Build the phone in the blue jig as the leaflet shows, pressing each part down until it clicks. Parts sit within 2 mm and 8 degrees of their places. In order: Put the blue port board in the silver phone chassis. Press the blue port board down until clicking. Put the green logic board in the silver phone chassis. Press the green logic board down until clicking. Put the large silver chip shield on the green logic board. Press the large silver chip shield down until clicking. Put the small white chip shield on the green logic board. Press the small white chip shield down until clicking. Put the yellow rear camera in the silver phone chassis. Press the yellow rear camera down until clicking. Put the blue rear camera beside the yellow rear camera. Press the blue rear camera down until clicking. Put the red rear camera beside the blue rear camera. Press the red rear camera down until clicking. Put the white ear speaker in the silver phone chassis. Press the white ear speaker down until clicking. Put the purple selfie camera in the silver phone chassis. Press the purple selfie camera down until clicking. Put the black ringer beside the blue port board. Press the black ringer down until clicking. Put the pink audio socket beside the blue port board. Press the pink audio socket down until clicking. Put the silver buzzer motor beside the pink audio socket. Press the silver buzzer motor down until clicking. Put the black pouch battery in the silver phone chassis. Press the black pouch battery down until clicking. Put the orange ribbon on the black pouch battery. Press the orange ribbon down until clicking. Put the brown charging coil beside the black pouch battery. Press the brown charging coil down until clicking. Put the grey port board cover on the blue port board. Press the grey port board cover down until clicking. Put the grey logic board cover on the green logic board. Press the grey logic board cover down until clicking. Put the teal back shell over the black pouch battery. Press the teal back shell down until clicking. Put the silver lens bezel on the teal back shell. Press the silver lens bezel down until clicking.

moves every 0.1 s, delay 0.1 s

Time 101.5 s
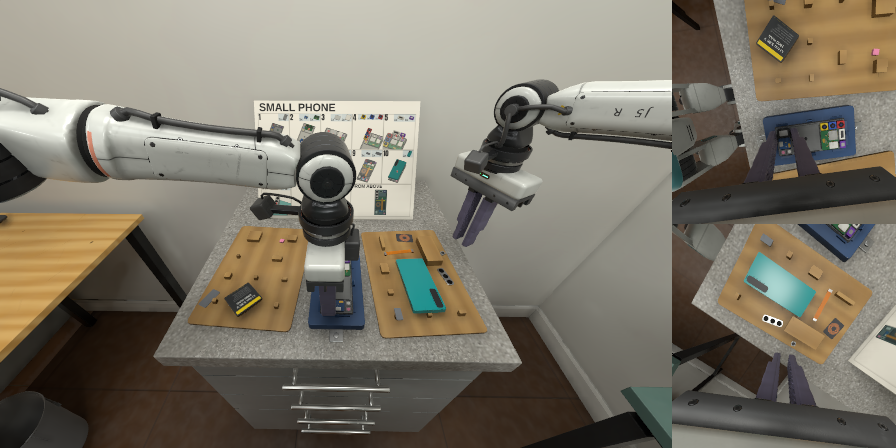C540 R570591343500600500456500590015e609512279 L499598309500600500501500600026e426518295 E500540

L497502512
L498503505
L499506501
L500511500
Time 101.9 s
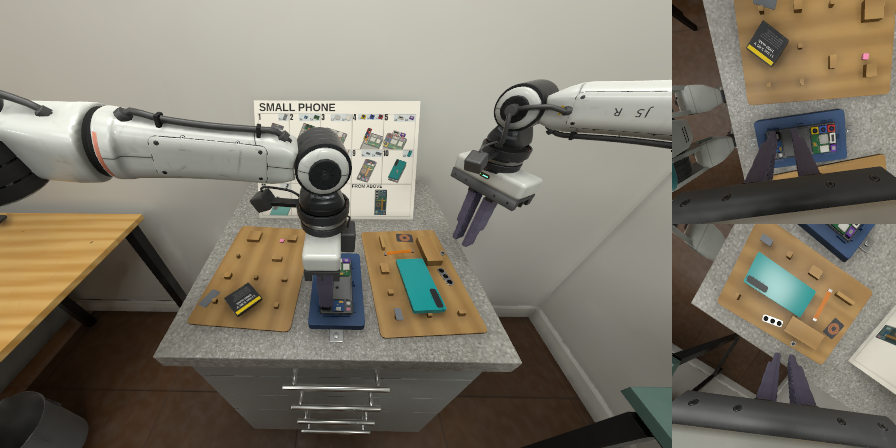C540 R570591343500600500456500590015e609512279 L498598313500600500501500600026e426519295 E500540

L500515500
L500517501
L500518501
L500517500e501503501
